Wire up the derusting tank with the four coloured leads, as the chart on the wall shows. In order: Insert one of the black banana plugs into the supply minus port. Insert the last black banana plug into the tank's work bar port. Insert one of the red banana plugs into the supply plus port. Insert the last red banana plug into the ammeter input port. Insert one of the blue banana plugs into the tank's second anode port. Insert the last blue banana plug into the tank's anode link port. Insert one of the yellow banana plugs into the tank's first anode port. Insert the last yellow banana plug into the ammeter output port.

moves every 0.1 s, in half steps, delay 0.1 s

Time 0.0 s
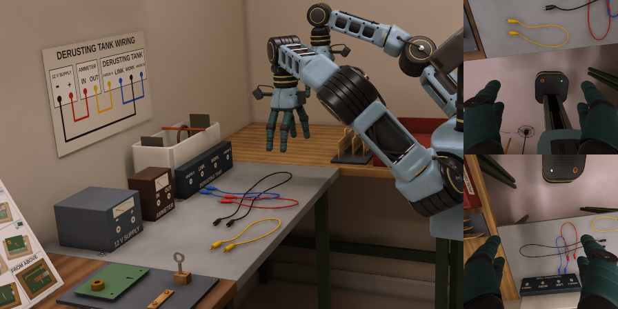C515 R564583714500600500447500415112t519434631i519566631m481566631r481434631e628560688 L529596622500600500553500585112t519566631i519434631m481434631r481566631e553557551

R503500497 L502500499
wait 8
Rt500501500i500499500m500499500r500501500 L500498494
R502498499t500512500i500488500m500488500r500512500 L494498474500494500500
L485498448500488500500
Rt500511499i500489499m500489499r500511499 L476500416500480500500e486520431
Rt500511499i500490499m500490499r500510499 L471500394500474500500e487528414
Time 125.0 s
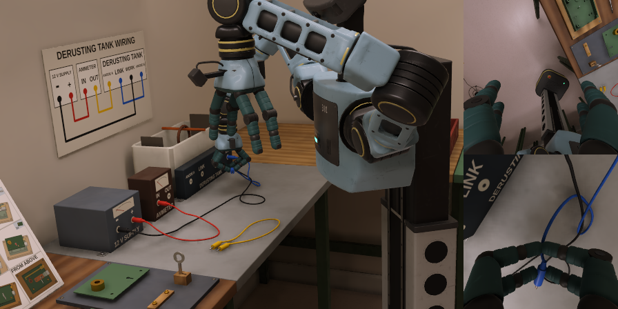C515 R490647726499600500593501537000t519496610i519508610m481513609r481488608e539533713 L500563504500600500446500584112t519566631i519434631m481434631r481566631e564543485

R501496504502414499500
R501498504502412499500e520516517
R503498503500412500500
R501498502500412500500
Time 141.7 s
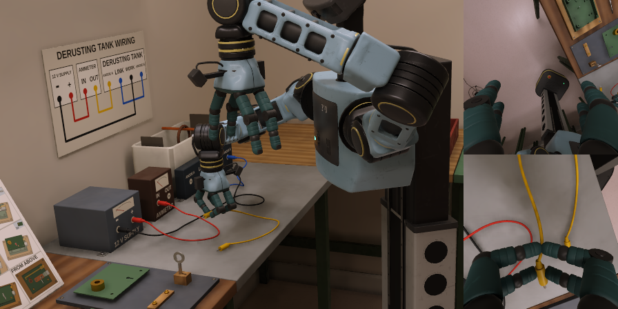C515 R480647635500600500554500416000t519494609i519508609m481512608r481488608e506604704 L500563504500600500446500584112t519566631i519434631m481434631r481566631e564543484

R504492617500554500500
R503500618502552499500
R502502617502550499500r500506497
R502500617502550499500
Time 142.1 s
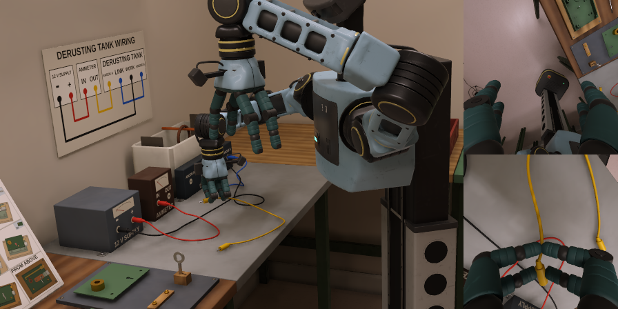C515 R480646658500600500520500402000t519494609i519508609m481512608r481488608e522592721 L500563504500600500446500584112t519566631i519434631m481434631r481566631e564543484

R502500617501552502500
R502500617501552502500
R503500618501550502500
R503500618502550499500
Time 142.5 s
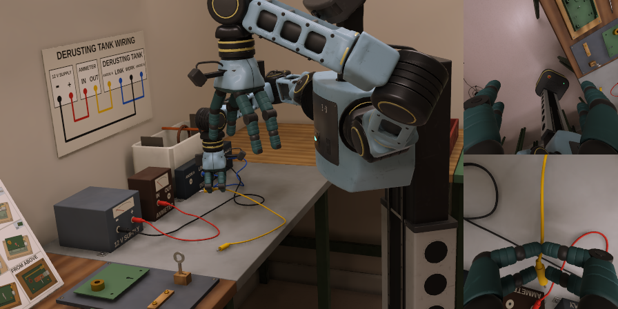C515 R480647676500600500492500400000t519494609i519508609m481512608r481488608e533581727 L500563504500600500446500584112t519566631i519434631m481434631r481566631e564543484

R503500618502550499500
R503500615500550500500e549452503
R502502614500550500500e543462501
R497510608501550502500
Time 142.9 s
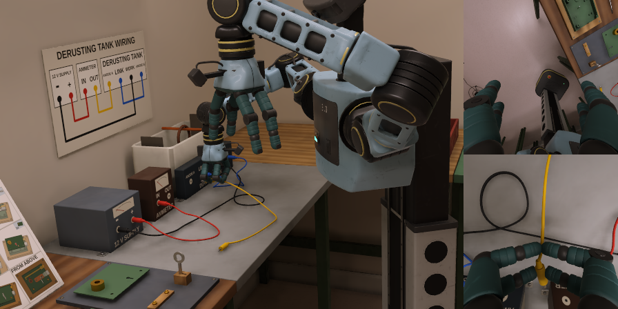C515 R480647697501600500462500408000t519494609i519508609m481512608r481488608e544569729 L500563504500600500446500584112t519566631i519434631m481434631r481566631e564543484

R489518598503544500500
R480530575503530500500
R474536550
R473536530
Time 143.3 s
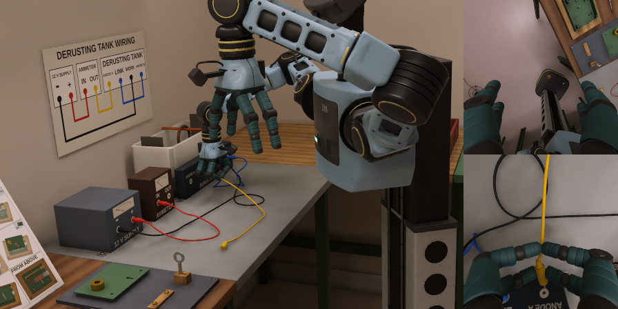C515 R476652714501600500440500420000t519494609i519508609m481512608r481488608e545568729 L500563504500600500446500584112t519566631i519434631m481434631r481566631e564543484

R477530517
R488518508
R494508502
R500502500
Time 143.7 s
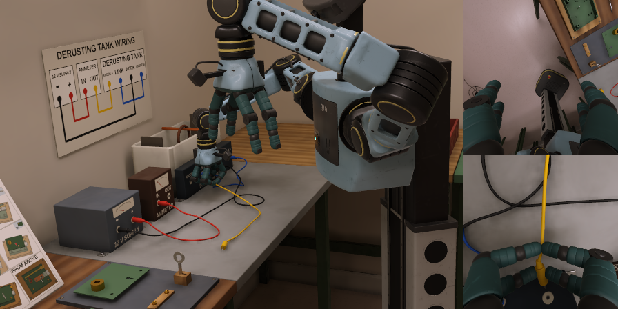C515 R473656716501600500440501420000t519494609i519508609m481512608r481488608e543571729 L499563504500600500446500584112t519566631i519434631m481434631r481566631e564543484

hold
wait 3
R503496497
hold
hold
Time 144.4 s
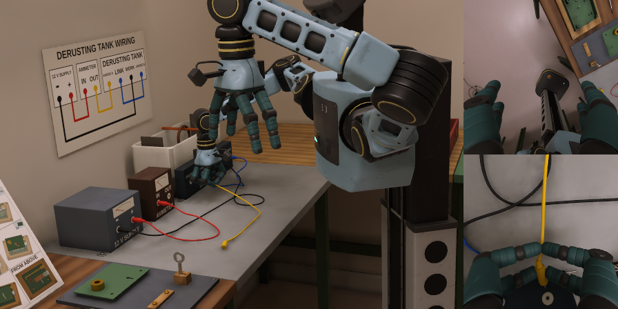C515 R473656716501600500440501420000t519494609i519508609m481512608r481488608e543571729 L500563504500600500446501584112t519566631i519434631m481434631r481566631e564543484

hold
R494500502i500493495m500493496r500507496
R490498506498500501500r500507495
R485498507t500505496i500492494m500493495
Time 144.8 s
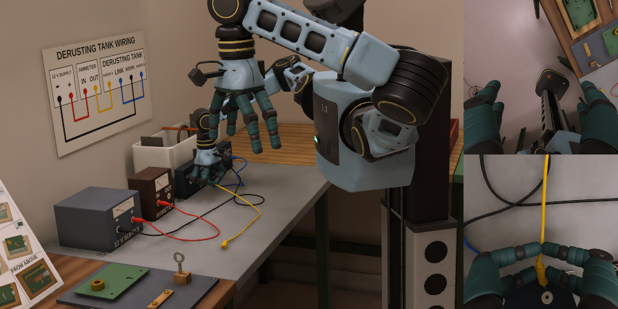C515 R473656716501600500440501420000t519494609i519508609m481512608r481488608e542572729 L500563504500600500446500584112t519566631i519434631m481434631r481566631e564543484

R484498509
R485498507
R488498508
R488498508i500492495
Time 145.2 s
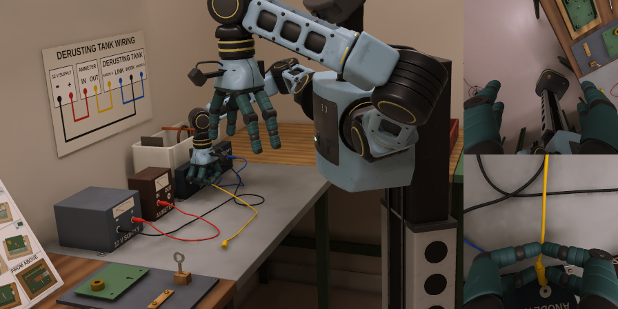C515 R469656718500600500440500420000t519494609i519507608m481512608r481488608e540574729 L500563504500600500446500584112t519566631i519434631m481434631r481566631e564543484

R488500505
R490500506501496502500
R491500508501490502500
R492502506500484500500
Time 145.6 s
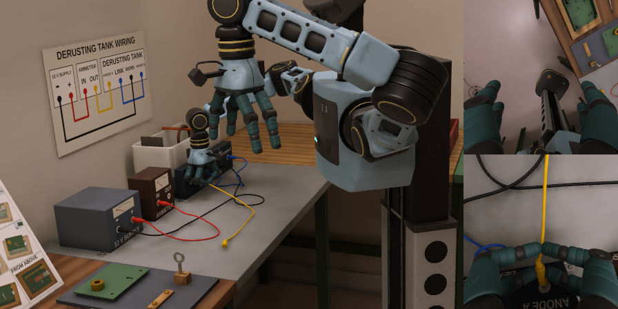C515 R467656719500600500442500418000t519494609i519507609m481512608r481488608e539575729 L500563504500600500446500584112t519566631i519434631m481434631r481566631e564543484

R494504505500480500500
R497506505500478500500
R500506503500480500500r500508495
hold
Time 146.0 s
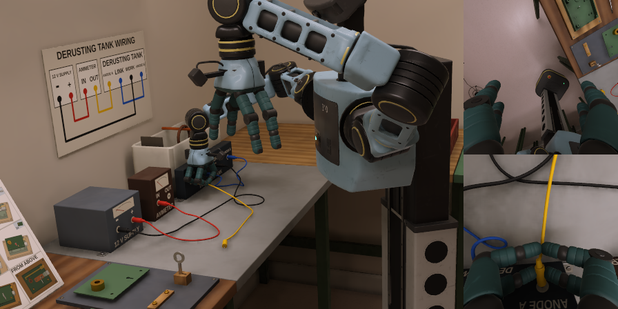C515 R467656720500600500451500413000t519494609i519507609m481511607r481488608e538576729 L500563504500600500446500584112t519566631i519434631m481434631r481566631e564543485

Rm500494497
hold
hold
Rt500509492i500485488m500487491r500515489
R496500498t500515485i500478476m500479480r500523477
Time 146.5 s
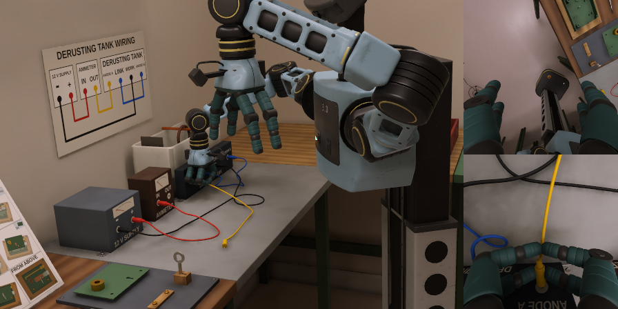C515 R467657720500600500454500411000t519495608i519507608m481510607r481488608e539576729 L500563504500600500446500584112t519566631i519434631m481434631r481566631e564543485

R494498500t500517481i500476469m500476473r500526470
R491498502i500476469r500526469
R487498506
R484498506
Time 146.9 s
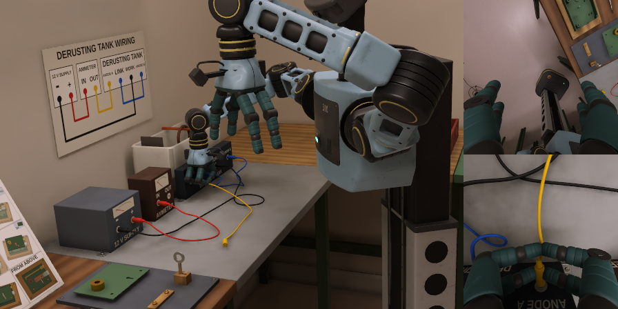C515 R466656720500600500454500411000t519496607i519506607m481509606r481488608e538577729 L500563504500600500446500584112t519566631i519434631m481434631r481566631e564543485

R482500507
hold
R490502503r500525470
hold
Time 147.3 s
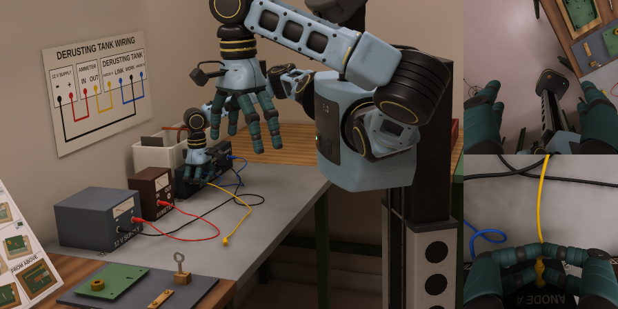C515 R465656720500600500454500411000t519496607i519506607m481508606r481489608e537578729 L500562504500600500446500584112t519566631i519434631m481434631r481566631e564543485

Rm500478475
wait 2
R498502501
R503502497
R503502497
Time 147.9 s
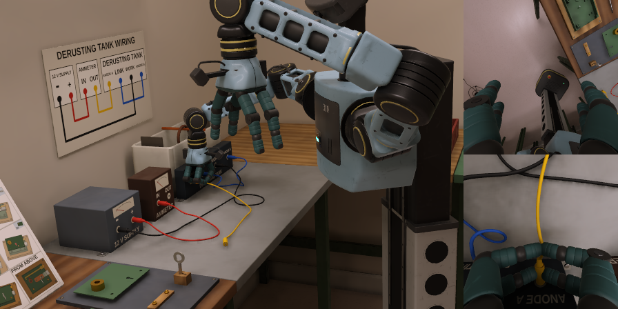C515 R465656720499600500454500411000t519496607i519505607m481508606r481489608e537577729 L500563504500600500446500584112t519566631i519434631m481434631r481566631e564543485

R503502497
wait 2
Rt500514485i500479474m500480478r500523473
Rt500503494i500491489m500491491r500513487
R502502499t500488501i500509500m500507501r500496499
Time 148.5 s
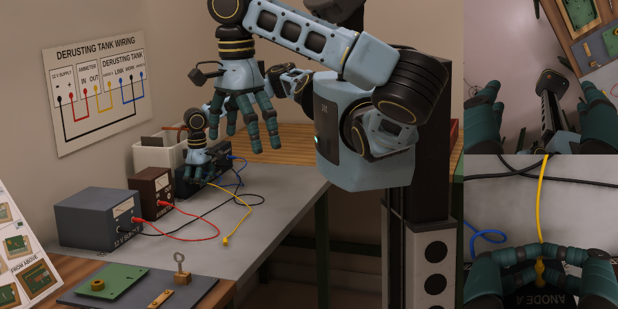C515 R465656720500600500454500411000t519496607i519506607m481508606r481488608e538577729 L500563504500600500446500584112t519566631i519434631m481434631r481566631e564543485

Rt500482502i500517502m500514503r500489501
Rt500482504i500519503m500515504r500489502
Rt500491502i500516502r500490502
Ri500507501m500504501r500496501
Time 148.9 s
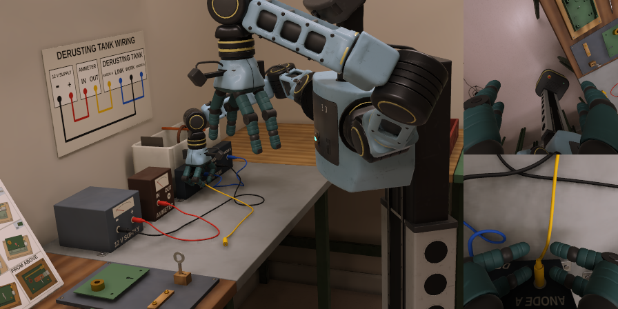C515 R465656720500600500454500411027t519478609i519521609m481521609r481479609e538577729 L500563504500600500446501584112t519566631i519434631m481434631r481566631e564543485

Rt500501500i500501500r500499500
Ri500498500m500499500r500501500
hold
R502498499i500498500
hold
R504488499
R510470497
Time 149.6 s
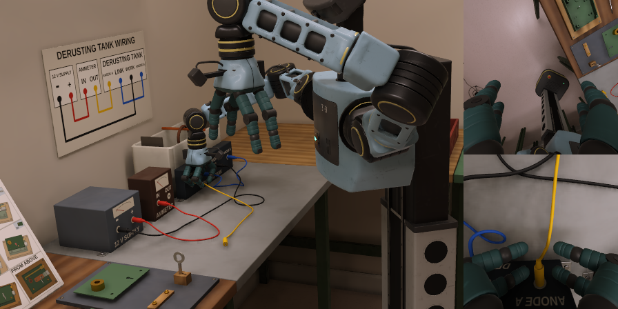C515 R465656720500600500454500411029t519478609i519523609m481523609r481477609e538577729 L500563504500600500446500584112t519566631i519434631m481434631r481566631e564543484

R518450490
R523430481
R528430458500484500500
R529442426500458500500
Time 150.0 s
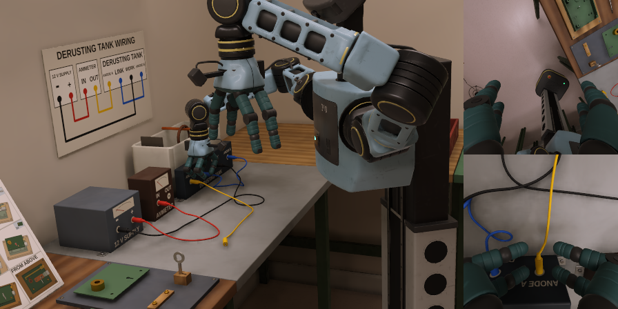C515 R468647718500600500455500411029t519478609i519523609m481523609r481477609e541573729 L500563504500600500446501584112t519566631i519434631m481434631r481566631e564543484

R527466396499434498500
R526488376499420498500
R523502366499414498500
R523508363499412498500
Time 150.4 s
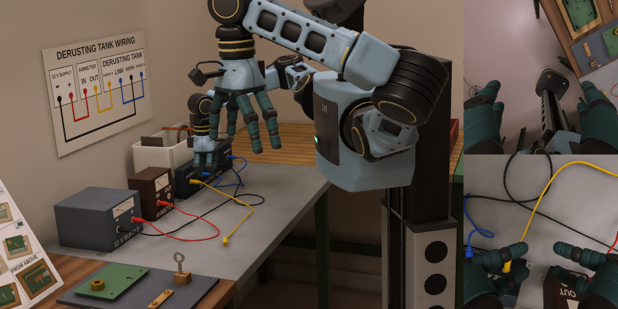C515 R473641700500600501492501400029t519478609i519523609m481523609r481477609e542571729 L500563504500600500446501584112t519566631i519434631m481434631r481566631e564543485

R523510360497410500500
R524510362497410500500
R524510362497412500500
R523510363499412498500
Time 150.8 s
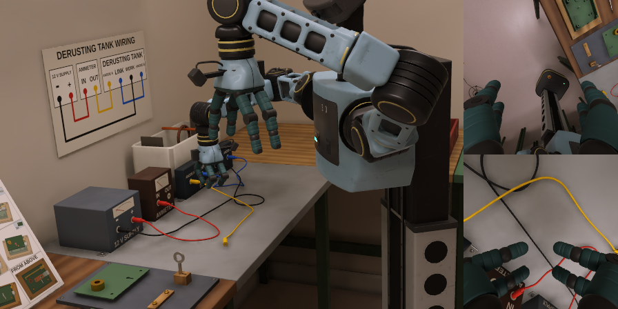C515 R477643675500600500546500411029t519478609i519523609m481523609r481477609e534580728 L500563504500600500446501584112t519566631i519434631m481434631r481566631e564543485

R522510361500412500500e411580447
R522508361500414500500e409576436
R523508360498414501500
R524508362497414500500
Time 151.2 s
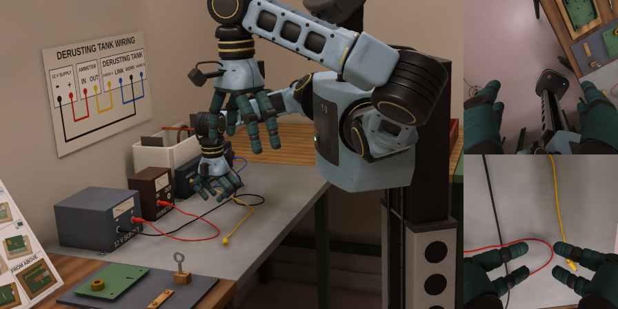C515 R481645650500600501585500448029t519478609i519523609m481523609r481477609e519594719 L500563504500600500446501584112t519566631i519434631m481434631r481566631e564543485

R522508374497418500500
R519508392497430500500
R514506423498450501500
R509502458
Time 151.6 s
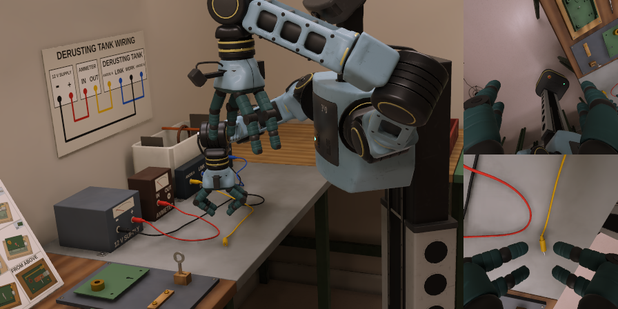C515 R484647627501600500600499496029t519478609i519523609m481523609r481477609e503605700 L500563504500600500446500584112t519566631i519434631m481434631r481566631e564543485

hold
hold
hold
hold
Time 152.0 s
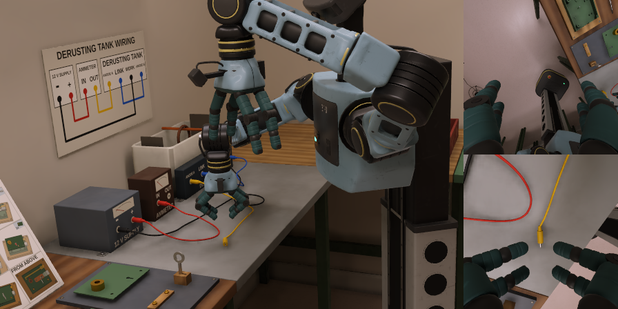C515 R485647625500600500600500500029t519478609i519523609m481523609r481477609e502606698 L500563504500600500446500584112t519566631i519434631m481434631r481566631e564543485

hold
hold
R501500504
hold
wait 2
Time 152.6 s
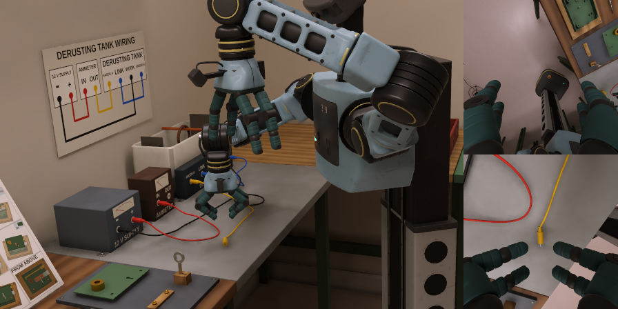C515 R485647626500600500600500500029t519478609i519523609m481523609r481477609e502606699 L500563504500600500446500584112t519566631i519434631m481434631r481566631e564543484

R501516507
R502532514500502500500
R502552524502506499500
R502562530500508500500
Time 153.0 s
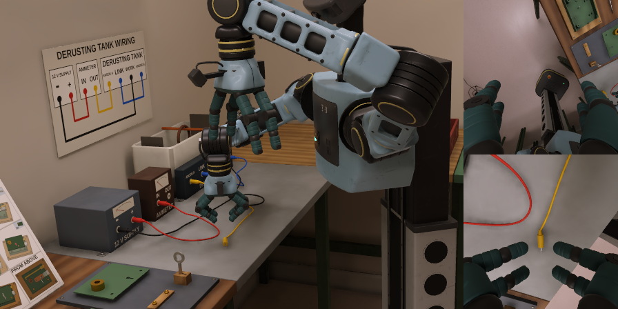C515 R484651627500600500600500499029t519478609i519523609m481523609r481477609e503606700 L500563504500600500446500584112t519566631i519434631m481434631r481566631e564543484

R502564527500508500500
R501558520
R502546512
R501536507
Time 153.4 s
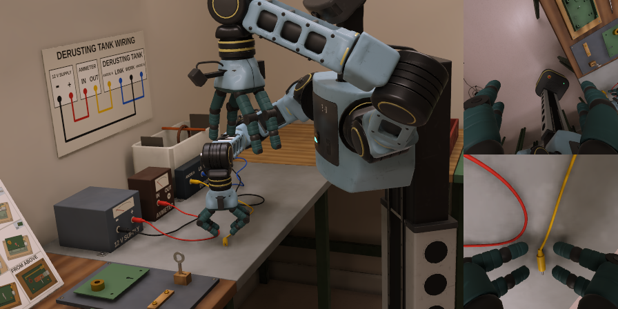C515 R484662631501600500600499495029t519478609i519523609m481522609r481477609e508609704 L500563504500600500446500584112t519566631i519434631m481434631r481566631e564543484

R503528503
R501522502
hold
R501506502
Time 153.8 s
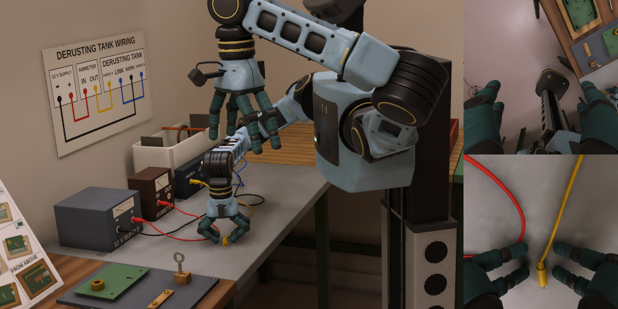C515 R484666631500600500600500495028t519478609i519523609m481522609r481477609e509610704 L500563504500600500446500584112t519566631i519434631m481434631r481566631e564543485

hold
Rt500499500
hold
Rt500504500i500495500m500495500r500505500
hold
Rt500504500i500495500m500495500
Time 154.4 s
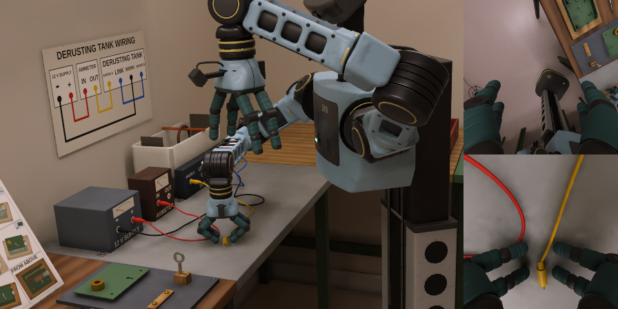C515 R484666631500600500600500495024t519480609i519520609m481520609r481479609e509610704 L500563504500600500446500584112t519566631i519434631m481434631r481566631e564543485

Rt500504501i500496501m500496501r500504501
Rt500504501i500496501m500496501r500504501
Rt500504501i500496501m500496501r500504501
Rt500505500i500495500m500495500r500504500
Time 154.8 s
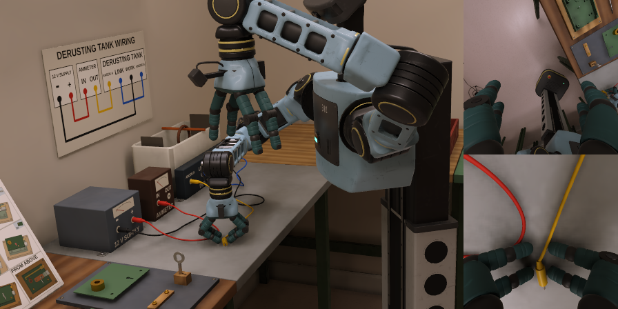C515 R484666631500600500600500495015t519484609i519516609m481516609r481484609e509610704 L500563504500600500446500584112t519566631i519434631m481434631r481566631e564543485

Rt500505500i500495500m500495500r500504500
Rt500505500i500495500m500500501r500499500
Rt500504501i500495501
Rt500505500i500495500
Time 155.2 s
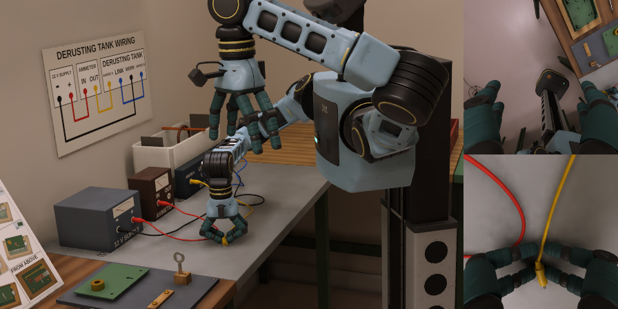C515 R484666631500600500600500495002t519491609i519510609m481512609r481486608e509610704 L500563504500600500446500584112t519566631i519434631m481434631r481566631e564543485

Rt500505501i500495501
Rt500505500i500495500m500501500
Rt500501499i500498499m500498499r500502500
Rt500502497i500495496m500494497r500505498
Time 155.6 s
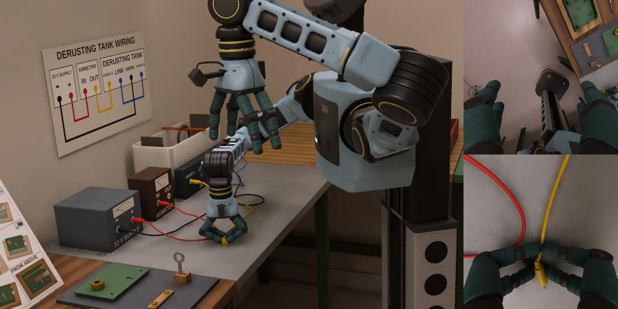C515 R484666631500600500600500495000t519494610i519508610m481513609r481485609e509610704 L500563504500600500446500584112t519566631i519434631m481434631r481566631e564543485

Rt500504496i500493495m500492496r500507496
hold
Ri500493496
Rr500506497
